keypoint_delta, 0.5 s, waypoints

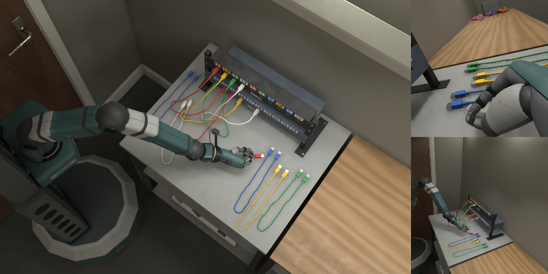R 149 1633 618, 65 54 54, 63 0 -77, 0, tips 15 40 123, 17 52 124, 6 43 71. Base. Camera 2480, -1 92 38, 100 1 0

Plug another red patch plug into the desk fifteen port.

R504508489503498498503497498t500496501i499505501m500500503 B500500500
